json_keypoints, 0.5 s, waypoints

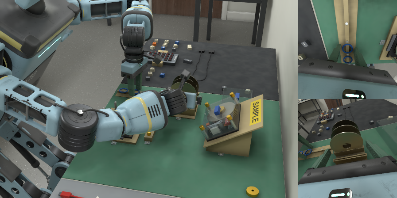R 598 102 48, 0 91 -42, 100 0 -1, 110. L 416 153 23, 0 0 -100, -26 -97 0, 41. Base. Camera 774 -1112 765, -20 84 -51, 97 23 0
{"right": {"points": [598.7, -6.9, 97.8, 533.2, 102.0, 48.1, 663.1, 102.4, 47.4]}, "left": {"points": [415.8, 152.6, 143.5, 408.0, 123.5, 23.4, 423.7, 182.6, 23.6]}, "base": [0.0, 0.0, 0.000]}

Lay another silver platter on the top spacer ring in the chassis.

{"right": {"points": [598.9, -6.5, 98.6, 546.8, 102.3, 48.5, 649.8, 102.6, 48.1]}, "left": {"points": [415.7, 152.4, 143.4, 409.8, 129.5, 23.3, 422.1, 176.0, 23.5]}, "base": [0.0, -0.1, 0.000]}
